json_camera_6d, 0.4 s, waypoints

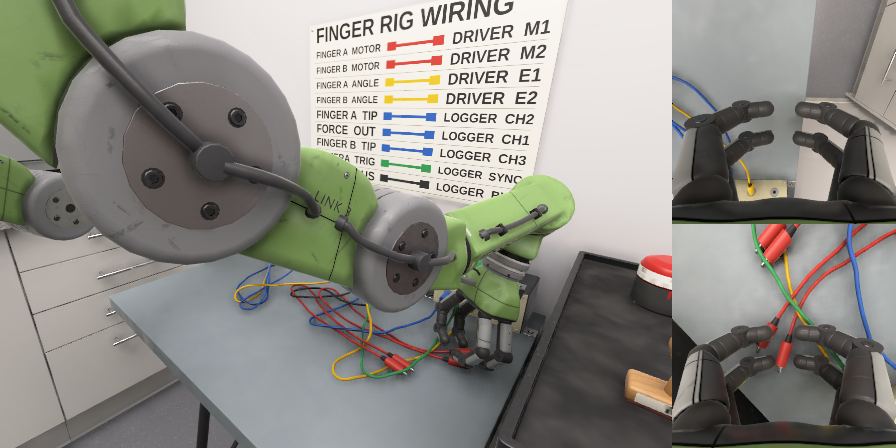R 193 207 533, -34 91 24, -20 -32 93, 20, tips 19 -18 131, 18 18 131, -18 18 131, -18 -18 131. L -304 49 809, -1 95 32, -75 -22 62, 20, tips 18 18 131, 18 -18 130, -18 -19 131, -18 18 130. Base. Camera 370, 1 -95 -32
{"right": {"position": [0.193, 0.207, 0.533], "rotation": [-0.919, -0.271, -0.288, -0.198, -0.316, 0.928], "gripper": 0.020, "thumb": [0.019, -0.018, 0.131], "index": [0.018, 0.018, 0.131], "middle": [-0.018, 0.018, 0.131], "ring": [-0.018, -0.018, 0.131]}, "left": {"position": [-0.304, 0.049, 0.809], "rotation": [-0.656, 0.232, -0.718, -0.754, -0.219, 0.619], "gripper": 0.020, "thumb": [0.018, 0.018, 0.131], "index": [0.018, -0.018, 0.130], "middle": [-0.018, -0.019, 0.131], "ring": [-0.018, 0.018, 0.130]}, "base": [0.000, 0.000, 0.000]}

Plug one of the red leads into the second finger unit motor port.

{"right": {"position": [0.193, 0.207, 0.534], "rotation": [-0.919, -0.270, -0.288, -0.198, -0.315, 0.928], "gripper": 0.010, "thumb": [0.019, -0.014, 0.131], "index": [0.018, 0.012, 0.131], "middle": [-0.018, 0.012, 0.131], "ring": [-0.018, -0.012, 0.131]}, "left": {"position": [-0.304, 0.049, 0.810], "rotation": [-0.657, 0.232, -0.718, -0.754, -0.219, 0.619], "gripper": 0.020, "thumb": [0.018, 0.019, 0.131], "index": [0.018, -0.018, 0.130], "middle": [-0.018, -0.019, 0.131], "ring": [-0.018, 0.018, 0.130]}, "base": [0.000, 0.000, 0.000]}
